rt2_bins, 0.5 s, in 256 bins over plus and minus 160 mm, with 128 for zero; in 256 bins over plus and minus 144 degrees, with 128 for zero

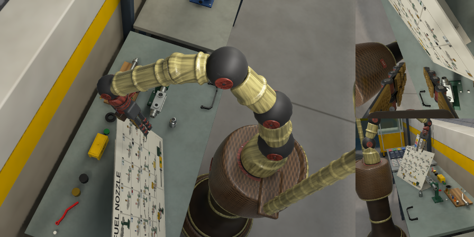R 535 8 410, -39 -2 -92, 87 -34 -36, 40. Base. Camera 374 526 1556, 2 -46 -89, -97 -23 9

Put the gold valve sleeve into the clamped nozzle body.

0 170 229 134 134 132 148 178 128 128 128
